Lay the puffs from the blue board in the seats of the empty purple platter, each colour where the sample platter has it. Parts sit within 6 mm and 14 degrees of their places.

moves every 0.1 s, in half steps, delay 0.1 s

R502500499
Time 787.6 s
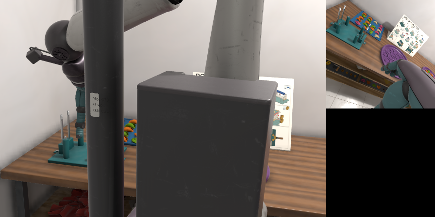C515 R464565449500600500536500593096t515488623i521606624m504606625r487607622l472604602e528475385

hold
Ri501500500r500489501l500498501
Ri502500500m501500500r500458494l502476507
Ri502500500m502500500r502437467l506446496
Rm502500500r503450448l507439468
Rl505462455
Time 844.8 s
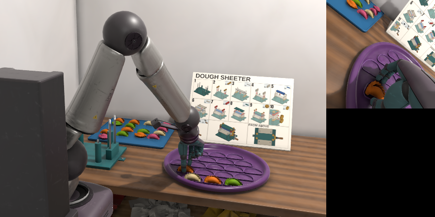C515 R526627528500600500525500597040t515519625i524573625m506574625r490541564l478540558e481512455

R498470501l500499501
R493450509r500499501
R486434525500498500500
R469432556500496500500i500499500
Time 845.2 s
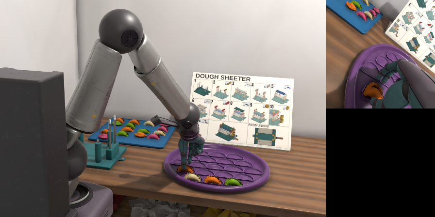C515 R526623529500600500525500597041t515519625i524575625m506575625r490541565l478539559e478510456

R453440588500494500500l501500500
R443458613
R441472628500494500500
R445486633500494500500
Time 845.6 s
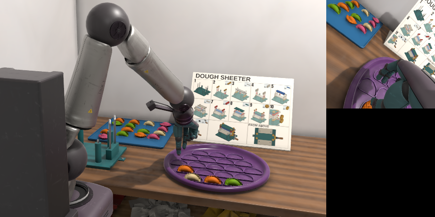C515 R521614540500600500523500597040t515519625i524574625m506575625r490540566l479539559e471508461

R449494638500494500500
R454498641500494500500
R456498642500494500500
R463498644502494499500
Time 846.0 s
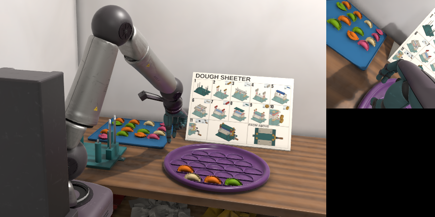C515 R513612561500600500520501598040t515519625i524574625m506575625r490540566l479539559e473509472

R470498643502494499500
R477498645502494499500
R481498645502494499500
R488498645502494499500
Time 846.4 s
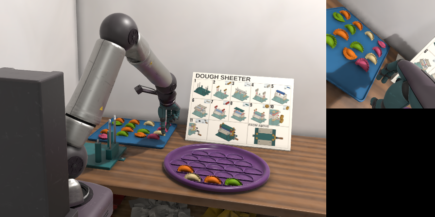C515 R508612584499600500517500599040t515519625i524574625m506575625r490540566l479539559e475515487

R494500645502494499500
R500500645500494500500
R505500645500494500500
R511502645501494497500
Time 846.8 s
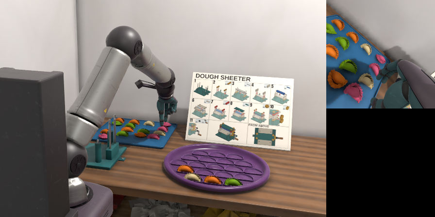C515 R507612607499600500513500599040t515519625i524574625m506575625r490540566l479539559e477524504

R517506643502494499500
R521516631502494499500
R520526612
R516534579502496499500
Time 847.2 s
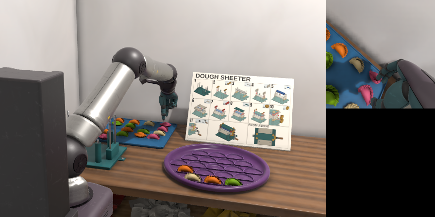C515 R509613629499600499510501600040t515519625i524574625m506575625r490540566l479539559e479542521

R512536551
R507526525
R503514509
hold
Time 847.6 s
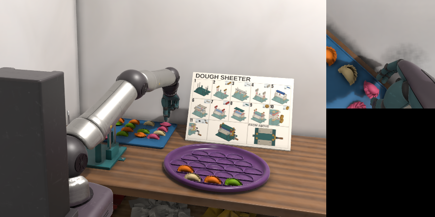C515 R511619640499600499508501600040t515519625i524574625m506575625r490540566l479539559e480559531

hold
hold
R501518497
R501536497
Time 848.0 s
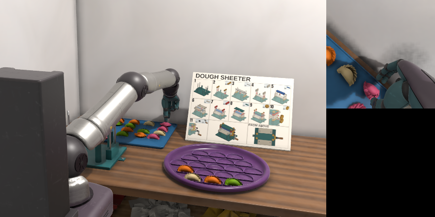C515 R511620641500600500508500600040t515519625i524574625m506575625r490540566l479539559e480560531

R501544497
R499536498
R499520498
R499510496
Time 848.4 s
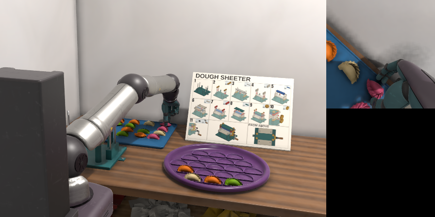C515 R511626641500600500508500600040t515519625i524574625m506575625r490540566l479539559e480562531

hold
hold
hold
Rt500506500i500495500m500496501
hold
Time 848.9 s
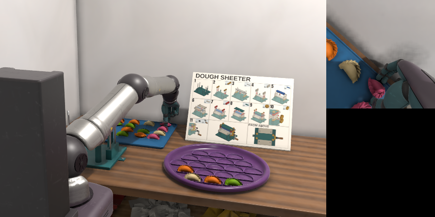C515 R511627641500600500508500600040t515519625i524574625m506574625r490540566l479539559e480562531

Rt500506500i500495500m500496501
Rt500500499i500499500m500494500
Rt500505499i500498499m500498499r500500499
Rr500500498l500500498
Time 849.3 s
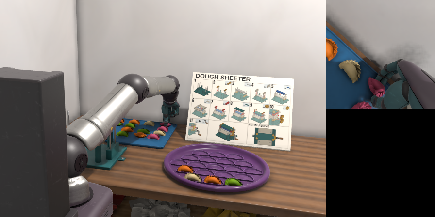C515 R511627641500600500508500600032t515522625i524570626m506569626r490540566l479539559e480562531

R499496498t501507499i500498500r500500497
R499484498t501505499m500498499r500500497l500500497
R499468496502502499500i499497500
R495448487502510499500
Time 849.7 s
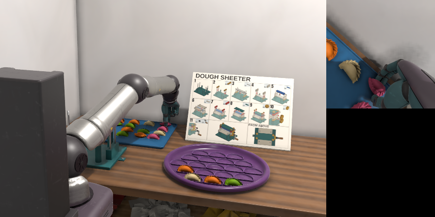C515 R511626641500600500508500600030t515525624i524570626m506570625r490540563l479539557e480562531

R488434474502520499500r500501498l500501499
R478432453500538500500
R470442430499556498500
R469456411498570501500
